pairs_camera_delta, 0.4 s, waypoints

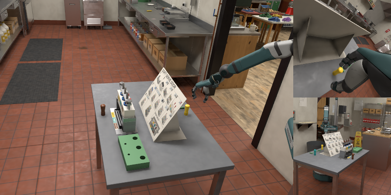R 310 7 1443, -7 87 48, -76 -36 54, 50, tips 15 14 124, 21 79 126, 4 80 125. Base. Camera 1714, 7 -87 -49

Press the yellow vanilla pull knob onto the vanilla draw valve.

position x=-48 y=+7 z=+117 rotation rx=+0.5 ry=+2.5 rz=+2.0 grip=+1 thumb thumb_x=+0 thumb_y=+0 thumb_z=+0 index index_x=+0 index_y=+0 index_z=+0 middle middle_x=+0 middle_y=+0 middle_z=+0 | base forward=+0 left=+0 turn_left=+0.0
